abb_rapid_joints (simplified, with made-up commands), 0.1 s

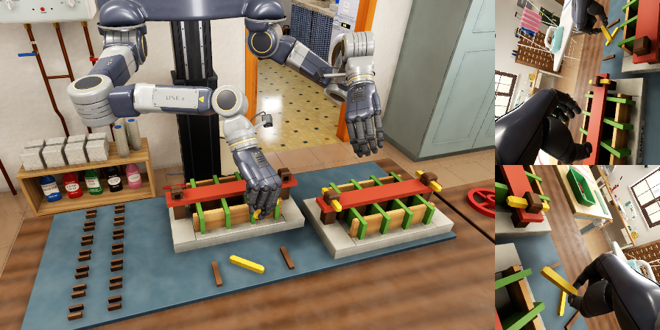R joints 9 82 -85 72 49 -68 33, 612 26 125, 13 -21 -97, 86 50 0, 1, tips 15 36 124, 16 58 125, 7 44 65, -10 41 58, -21 41 52. L joints 61 65 -56 101 58 -83 -26, 538 316 205, 26 31 -91, -76 65 0, 52, tips 15 -14 124, 21 -80 126, 4 -80 125, -13 -80 122, -28 -83 109. Torso joints 578. Base. Camera 1119 -144 596, -80 23 -55, 28 96 1
T_ROB_R: MoveAbsJ [8.9,82.0,-85.0,71.9,48.9,-67.7,33.3], v10, fine, tool0;
T_ROB_R: g_MoveTo 0.7;
T_ROB_R: Set_thumb [15.2,35.7,124.3];
T_ROB_R: Set_index [15.9,58.4,125.2];
T_ROB_R: Set_middle [6.7,44.3,65.4];
T_ROB_R: Set_ring [-10.3,41.5,58.2];
T_ROB_R: Set_little [-21.4,41.0,52.5];
T_ROB_L: MoveAbsJ [61.3,64.7,-55.7,101.4,58.4,-83.3,-26.4], v10, fine, tool0;
T_ROB_L: g_MoveTo 51.7;
T_ROB_L: Set_thumb [15.0,-13.6,124.4];
T_ROB_L: Set_index [20.9,-80.3,125.6];
T_ROB_L: Set_middle [3.8,-80.4,125.3];
T_ROB_L: Set_ring [-12.8,-80.2,121.6];
T_ROB_L: Set_little [-27.9,-82.9,109.4];
Set_torso [578.1];
Set_base [0.0,0.0,0.0];

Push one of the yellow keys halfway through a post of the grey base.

T_ROB_R: MoveAbsJ [16.2,82.0,-83.6,76.2,55.2,-63.6,20.0], v300, fine, tool0;
T_ROB_R: g_MoveTo 0.4;
T_ROB_R: Set_thumb [16.2,45.1,121.3];
T_ROB_R: Set_index [16.9,49.4,122.2];
T_ROB_R: Set_middle [6.7,44.8,63.5];
T_ROB_R: Set_ring [-10.2,42.6,56.6];
T_ROB_R: Set_little [-21.3,41.5,51.9];
T_ROB_L: MoveAbsJ [61.3,64.7,-55.7,101.4,58.5,-83.3,-26.4], v10, fine, tool0;
T_ROB_L: Set_thumb [15.0,-13.7,124.4];
T_ROB_L: Set_index [20.8,-80.5,125.6];
T_ROB_L: Set_ring [-12.8,-80.4,121.6];
T_ROB_L: Set_little [-27.9,-83.1,109.3];
